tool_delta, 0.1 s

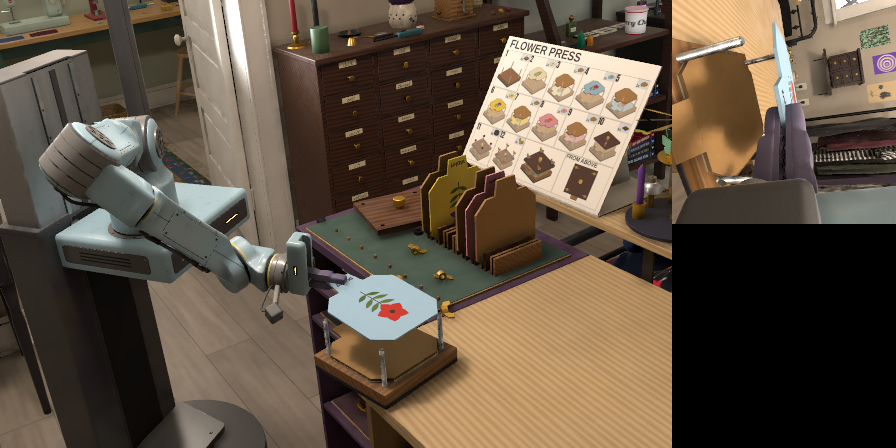R -61 663 1179, 94 10 -33, 7 -99 -9, 2. Base. Camera 788, -4 42 90, 100 10 0

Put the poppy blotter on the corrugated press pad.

R496478502500500501498
